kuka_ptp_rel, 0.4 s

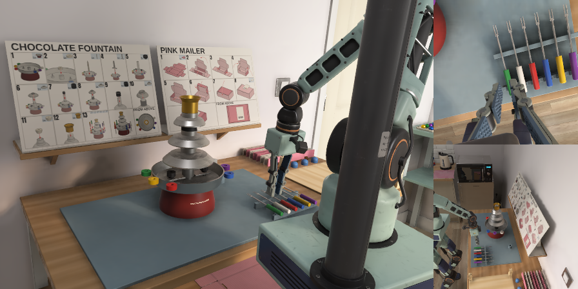R joints 72 37 66 133 -57 38 26, 397 -82 941, 12 2 -99, 18 -98 0, 17. Torso joints 402. Base. Camera -390 497 1358, 86 -42 -29, -42 -90 5

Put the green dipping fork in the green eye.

PTP_REL {A1 -1.73, A2 1.01, A3 -3.30, A4 0.29, A5 -2.77, A6 -1.82, A7 1.42}
